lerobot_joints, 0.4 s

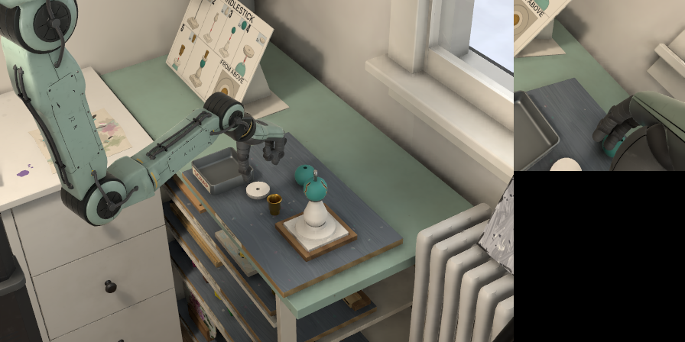R joints -16 0 98 3 -61 -4, 559 165 114, 1 1 -100, 94 33 1, 69, tips 19 11 149, 31 99 150, 8 99 150, -13 49 75. Torso joints 839. Camera -182 -1265 1356, 36 70 -62, 87 -49 -5
{"j1.pos": -15.9, "j2.pos": 0.4, "j3.pos": 98.5, "j4.pos": 2.6, "j5.pos": -61.5, "j6.pos": -3.8, "grip.pos": 60, "thumb_x.pos": 19.1, "thumb_y.pos": 11.4, "thumb_z.pos": 148.7, "index_x.pos": 31.1, "index_y.pos": 99.4, "index_z.pos": 150.3, "middle_x.pos": 8.3, "middle_y.pos": 99.3, "middle_z.pos": 150.1, "ring_x.pos": -13.4, "ring_y.pos": 48.8, "ring_z.pos": 75.1, "t1.pos": 839.1}

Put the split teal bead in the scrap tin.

{"j1.pos": -7.7, "j2.pos": 2.6, "j3.pos": 110.6, "j4.pos": 7.3, "j5.pos": -76.9, "j6.pos": -10.8, "grip.pos": 59, "thumb_x.pos": 19.2, "thumb_y.pos": 11.7, "thumb_z.pos": 148.7, "index_x.pos": 31.1, "index_y.pos": 99.4, "index_z.pos": 150.3, "middle_x.pos": 8.2, "middle_y.pos": 99.3, "middle_z.pos": 150.1, "ring_x.pos": -13.4, "ring_y.pos": 48.7, "ring_z.pos": 79.6, "t1.pos": 839.1}
